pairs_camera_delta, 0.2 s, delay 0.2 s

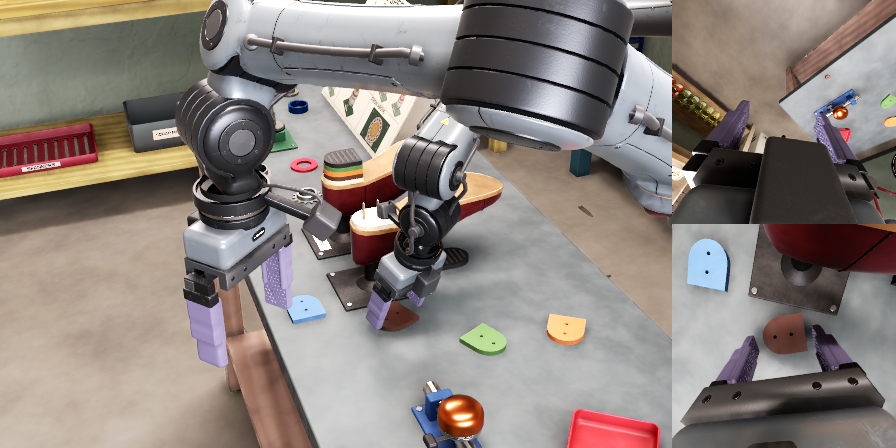R 93 129 1404, -18 68 71, 77 -36 53, 76. L -87 95 876, 4 86 51, 54 -45 71, 94. Base. Camera 866, -4 -86 -51

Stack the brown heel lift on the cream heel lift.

R: position x=-3 y=+8 z=+9 rotation rx=+0.1 ry=-0.3 rz=+0.4 | L: position x=+0 y=+0 z=+0 | base forward=+0 left=+0 turn_left=+0.0
